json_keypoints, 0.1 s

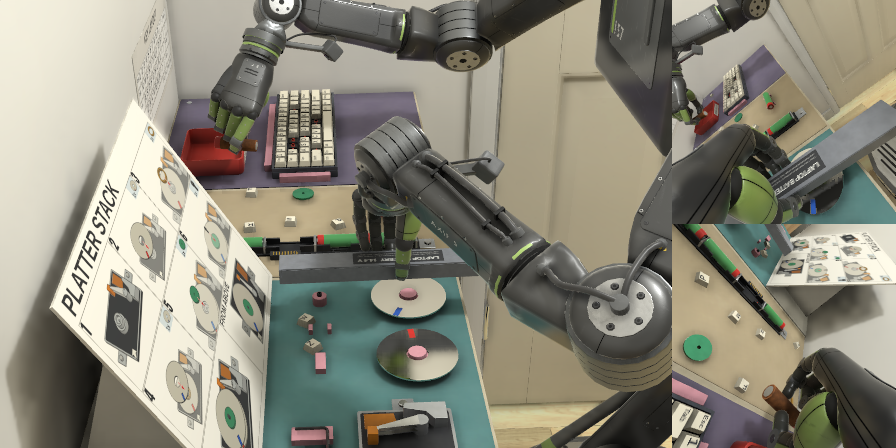R 595 -264 868, 34 -5 -94, 20 98 3, 7, tips 17 30 107, 18 59 108, 6 45 63, -10 43 56, -22 42 51. L 380 79 878, -1 0 -100, 4 100 0, 27, tips 15 -26 124, 20 -68 125, 4 -68 125, -13 -68 122, -27 -64 109. Base. Camera 489 1059 1523, -3 -86 -52, -100 5 -3
{"right": {"points": [554.6, -258.7, 981.0, 592.3, -277.1, 867.8, 597.7, -251.1, 868.4], "thumb": [17.3, 30.5, 106.7], "index": [18.1, 59.4, 108.1], "middle": [6.5, 44.7, 63.5], "ring": [-10.0, 42.7, 56.3], "little": [-21.8, 41.7, 51.3]}, "left": {"points": [380.4, 79.5, 997.5, 380.4, 102.6, 877.5, 378.7, 55.8, 877.6], "thumb": [14.6, -25.8, 124.3], "index": [20.4, -67.5, 125.1], "middle": [4.4, -67.8, 125.3], "ring": [-12.5, -67.7, 121.7], "little": [-27.5, -64.0, 109.5]}, "base": [0.0, 0.0, 0.000]}

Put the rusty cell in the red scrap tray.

{"right": {"points": [572.9, -302.2, 980.1, 611.1, -320.6, 867.4, 616.1, -301.2, 867.7], "thumb": [16.7, 32.4, 104.9], "index": [19.1, 53.7, 105.3], "middle": [6.5, 44.7, 63.6], "ring": [-10.6, 42.8, 55.8], "little": [-21.2, 41.2, 51.6]}, "left": {"points": [380.4, 79.9, 997.5, 380.1, 95.3, 877.5, 379.0, 63.8, 877.6], "thumb": [14.0, -46.9, 118.3], "index": [20.1, -56.5, 122.2], "middle": [4.1, -61.4, 123.3], "ring": [-12.2, -64.1, 120.8], "little": [-27.5, -63.9, 109.5]}}
